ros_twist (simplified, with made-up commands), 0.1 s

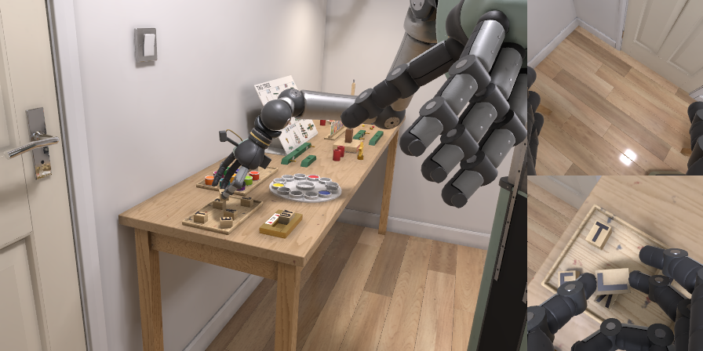R 537 -358 84, 55 -2 -84, 1 -100 3, 26, tips 0 -25 145, 23 29 146, 0 19 147, -23 -22 97. L 512 443 428, 72 -3 -70, -4 -100 -1, 126, tips 0 76 145, 23 -74 147, 0 -74 147, -23 -74 147. Base. Camera 677 751 504, -20 -93 -32, -98 20 3

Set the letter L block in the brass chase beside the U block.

right_twist: {linear: {x: -0.118, y: 0.065, z: 0.006}, angular: {x: -0.08, y: 0.04, z: 0.84}}
right_gripper: {position: 0.011}
right_thumb: {thumb_x: 0.000, thumb_y: 0.000, thumb_z: 0.000}
right_index: {index_x: 0.000, index_y: 0.000, index_z: 0.000}
right_middle: {middle_x: 0.000, middle_y: 0.000, middle_z: 0.000}
right_ring: {ring_x: 0.000, ring_y: 0.000, ring_z: 0.000}
left_twist: {linear: {x: 0.000, y: 0.000, z: 0.000}, angular: {x: 0.00, y: 0.00, z: 0.00}}
left_gripper: {position: 0.126}
left_thumb: {thumb_x: 0.000, thumb_y: 0.000, thumb_z: 0.000}
left_index: {index_x: 0.000, index_y: 0.000, index_z: 0.000}
left_middle: {middle_x: 0.000, middle_y: 0.000, middle_z: 0.000}
left_ring: {ring_x: 0.000, ring_y: 0.000, ring_z: 0.000}
cmd_vel: {linear: {x: 0.000, y: 0.000}, angular: {z: 0.00}}
